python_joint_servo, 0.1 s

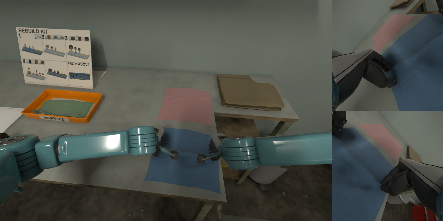R joints 91 34 -116 115 -150 69 -77, 477 -125 15, 0 1 -100, 100 -1 0, 0, tips 15 33 123, 22 46 124, 4 51 124. L joints 61 29 -80 111 20 -84 78, 482 81 15, 0 0 -100, -100 1 0, 36, tips 15 -19 125, 21 -69 125, 4 -71 125. Torso joints 282. Base. Head 7 45. Camera 159 10 540, 71 9 -70, 12 -99 0
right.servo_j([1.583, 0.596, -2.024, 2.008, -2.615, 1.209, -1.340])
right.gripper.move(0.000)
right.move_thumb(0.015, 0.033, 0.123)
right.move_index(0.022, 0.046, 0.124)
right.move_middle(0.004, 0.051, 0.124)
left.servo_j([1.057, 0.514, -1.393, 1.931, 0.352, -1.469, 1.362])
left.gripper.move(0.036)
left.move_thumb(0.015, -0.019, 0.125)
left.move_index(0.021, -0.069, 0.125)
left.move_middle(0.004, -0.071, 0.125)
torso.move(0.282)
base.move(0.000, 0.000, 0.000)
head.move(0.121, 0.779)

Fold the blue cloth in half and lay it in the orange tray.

right.move_thumb(0.016, 0.040, 0.122)
right.move_index(0.020, 0.041, 0.122)
right.move_middle(0.004, 0.052, 0.124)
left.servo_j([1.054, 0.514, -1.395, 1.928, 0.349, -1.466, 1.363])
left.gripper.move(0.025)
left.move_thumb(0.015, -0.025, 0.124)
left.move_index(0.021, -0.064, 0.125)
left.move_middle(0.004, -0.066, 0.125)
head.move(0.123, 0.779)
